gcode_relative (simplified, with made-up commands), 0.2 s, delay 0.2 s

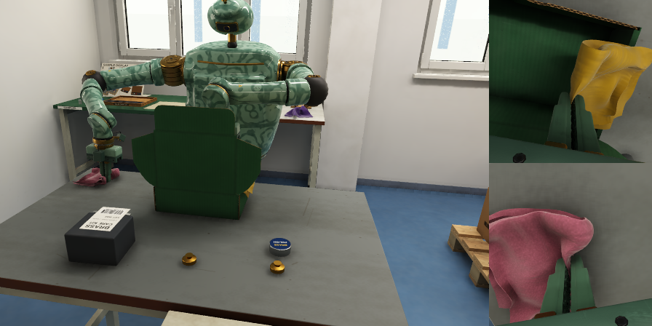R 417 -387 794, 0 -5 -100, 2 100 -4, 4. L 505 59 921, -1 5 -100, 0 100 5, 2. Base. Camera 1506 299 1296, -93 -16 -34, -18 98 2

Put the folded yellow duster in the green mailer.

T1 G91 G1 X0.0 Y0.0 Z0.0 A0.0 B0.0 C0.0 S5.5
T2 G91 G1 X0.3 Y-24.2 Z-21.3 A1.7 B0.0 C-0.2 S0.0
